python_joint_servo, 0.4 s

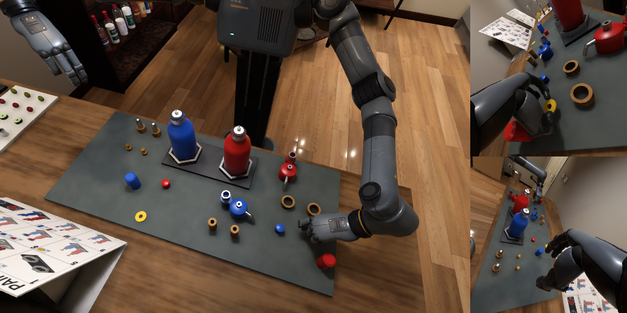R joints 32 81 -1 97 111 -90 -35, 532 -381 307, 0 0 -100, 51 86 0, 54, tips 17 11 124, 27 82 125, 6 82 125, -13 41 66. L joints 48 47 -29 55 93 -80 -72, 655 337 35, 0 0 -100, -27 96 0, 12, tips 17 -26 108, 26 -65 109, 6 -44 65, -13 -42 58. Torso joints 720. Base. Camera 910 148 704, -54 -13 -83, -28 96 4
right.servo_j([0.558, 1.421, -0.024, 1.697, 1.945, -1.568, -0.604])
right.gripper.move(0.054)
right.move_thumb(0.017, 0.011, 0.124)
right.move_index(0.027, 0.082, 0.125)
right.move_middle(0.006, 0.082, 0.125)
right.move_ring(-0.013, 0.041, 0.066)
left.servo_j([0.839, 0.826, -0.507, 0.964, 1.626, -1.400, -1.256])
left.gripper.move(0.012)
left.move_thumb(0.017, -0.026, 0.108)
left.move_index(0.026, -0.065, 0.109)
left.move_middle(0.006, -0.044, 0.065)
left.move_ring(-0.013, -0.042, 0.058)
torso.move(0.720)
base.move(0.000, 0.000, 0.000)

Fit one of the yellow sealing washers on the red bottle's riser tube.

right.servo_j([0.558, 1.421, -0.024, 1.696, 1.945, -1.568, -0.605])
right.gripper.move(0.055)
right.move_index(0.027, 0.083, 0.125)
left.servo_j([0.748, 0.940, -0.503, 1.294, 1.637, -1.332, -0.981])
left.gripper.move(0.000)
left.move_thumb(0.018, -0.028, 0.106)
left.move_index(0.026, -0.061, 0.108)
left.move_middle(0.006, -0.044, 0.066)
base.move(0.000, 0.000, 0.001)
